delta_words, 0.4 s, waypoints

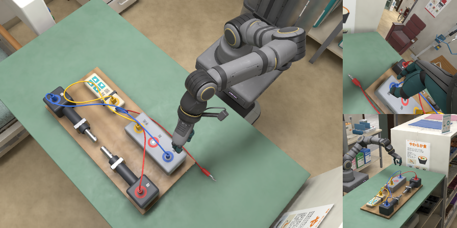R 49 817 250, 13 99 -1, -62 7 -78, 15, tips 13 20 104, 13 59 105, 6 36 62. Base. Camera 996, 1 92 39, 100 -1 0

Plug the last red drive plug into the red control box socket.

R right 80 down 133 near 41 tipnear 16 cw 6 tipright 12 open 1t500499500i500500500m500500500 B500500500
